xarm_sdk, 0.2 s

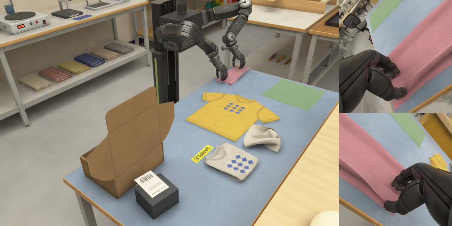R 434 -75 15, -5 0 -100, 100 0 -5, 31, tips 13 17 104, 18 62 106, 3 61 105, -10 61 102, -23 63 92. L 434 130 15, -5 0 -100, -100 0 5, 31, tips 13 -18 105, 18 -61 105, 3 -61 105, -10 -62 102, -23 -63 92. Base. Camera 1324 -1590 882, -56 63 -55, 76 65 -4
right.set_servo_cartesian([434.1, -75.3, 14.6, -176.9, 0.2, 89.9])
right.set_gripper_position(331)
right.move_thumb(12.9, 17.3, 104.1)
right.move_index(17.7, 61.9, 105.6)
right.move_middle(3.5, 60.7, 104.8)
right.move_ring(-10.1, 61.2, 101.8)
right.move_little(-23.3, 63.3, 91.6)
left.set_servo_cartesian([434.1, 130.5, 14.6, 177.0, 0.2, -89.9])
left.set_gripper_position(329)
left.move_thumb(12.8, -17.5, 104.7)
left.move_index(17.6, -61.3, 105.2)
left.move_middle(3.3, -61.3, 105.3)
left.move_ring(-10.4, -61.6, 101.8)
left.move_little(-23.3, -63.3, 91.6)
base.move(0.0, 0.0, 0.0)

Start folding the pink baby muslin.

right.set_servo_cartesian([427.8, -75.4, 16.8, -177.2, 0.2, 89.9])
right.set_gripper_position(332)
right.move_thumb(12.9, 17.4, 104.1)
right.move_index(17.7, 62.0, 105.4)
right.move_middle(3.5, 60.6, 104.8)
right.move_ring(-10.1, 61.3, 101.8)
right.move_little(-23.2, 63.4, 91.6)
left.set_servo_cartesian([428.4, 130.3, 17.7, 177.5, 0.2, -89.9])
left.move_thumb(12.8, -17.6, 104.7)
left.move_middle(3.6, -60.6, 105.2)
left.move_ring(-10.0, -61.6, 101.8)
left.move_little(-23.4, -63.4, 92.0)
base.move(-33.3, 0.0, 0.0)
